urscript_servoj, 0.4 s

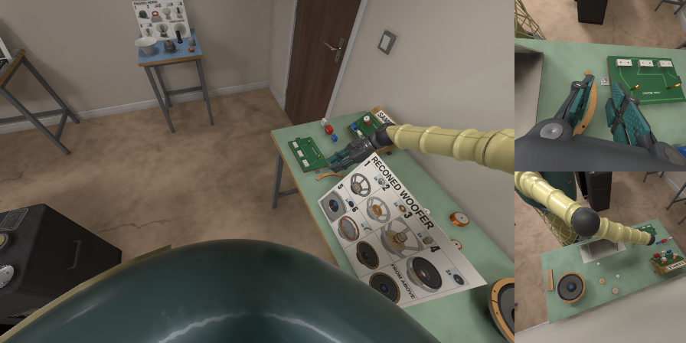R joints 94 15 49 70 -21 -53 76, 796 68 72, -33 54 -77, 85 52 -1, 32. Torso joints 817. Base. Camera 113 39 807, 51 32 -80, 53 -85 0
servoj([1.6335, 0.2559, 0.8518, 1.2263, -0.3650, -0.9321, 1.3289])
rq_move(182)
set_torso([0.817])
set_base([0.000, 0.000, 0.0000])

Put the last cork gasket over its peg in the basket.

servoj([1.6250, 0.2519, 0.8488, 1.2179, -0.3641, -0.9321, 1.3234])
set_base([0.000, 0.000, 0.0005])
